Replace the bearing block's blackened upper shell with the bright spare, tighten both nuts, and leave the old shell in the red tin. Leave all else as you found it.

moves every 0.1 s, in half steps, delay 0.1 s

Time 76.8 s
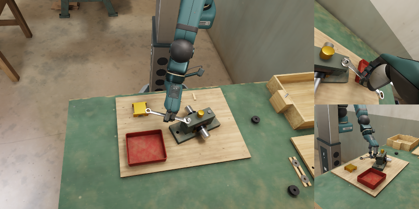C555 R522653343491600499484497401008t516534624i522558625m505557626e545540435

R499498494
R500498502
hold
hold
hold
R498500500
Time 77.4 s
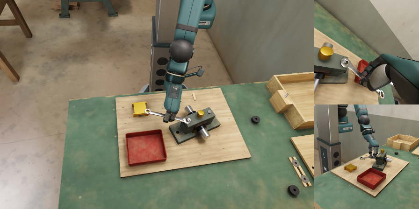C555 R521652343491600499484497401008t516534624i522557625m505557626e545540435

R498498500
R496498499m500491496
hold
R494498501500502500500
hold
R490498498
R488498498500502500500
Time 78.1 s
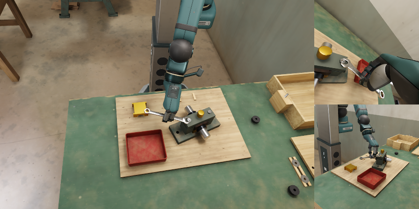C555 R521652343491600499484497401008t516534624i522557625m505557626e544540435

R484496499
R484492499500504500500
R484484499
R488476500498502500500
R502476502494502499500
